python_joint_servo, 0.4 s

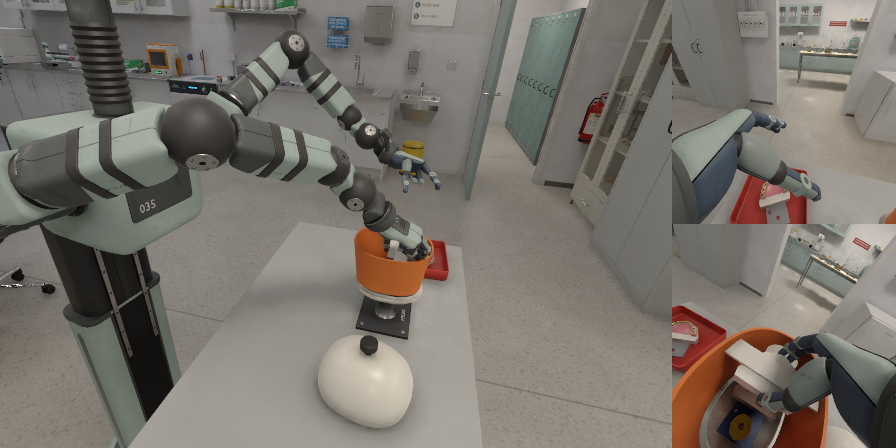R joints 114 -20 52 64 31 -4 9, 556 221 1041, -8 40 -91, 99 15 -2, 54, tips 13 6 104, 21 73 105, 5 71 105, -8 37 47. L joints 159 45 -30 105 -23 7 11, 541 451 1102, 54 -54 -64, -72 -70 -1, 81, tips 13 11 103, 20 -86 105, 5 -90 105, -9 -34 55. Torso joints 800. Base. Camera 665 -438 1448, -33 82 -47, 92 40 4
right.servo_j([1.995, -0.353, 0.914, 1.116, 0.534, -0.067, 0.150])
right.gripper.move(0.054)
right.move_thumb(0.013, 0.006, 0.104)
right.move_index(0.021, 0.073, 0.105)
right.move_middle(0.005, 0.071, 0.105)
right.move_ring(-0.008, 0.037, 0.047)
left.servo_j([2.783, 0.792, -0.519, 1.834, -0.407, 0.115, 0.184])
left.gripper.move(0.081)
left.move_thumb(0.013, 0.011, 0.103)
left.move_index(0.020, -0.086, 0.105)
left.move_middle(0.005, -0.090, 0.105)
left.move_ring(-0.009, -0.034, 0.055)
torso.move(0.800)
base.move(0.000, 0.000, 0.000)

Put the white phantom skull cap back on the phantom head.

right.servo_j([1.984, -0.363, 0.902, 1.107, 0.530, -0.055, 0.146])
right.gripper.move(0.039)
right.move_thumb(0.015, 0.034, 0.100)
right.move_index(0.019, 0.060, 0.104)
right.move_middle(0.006, 0.058, 0.102)
left.move_index(0.020, -0.088, 0.105)
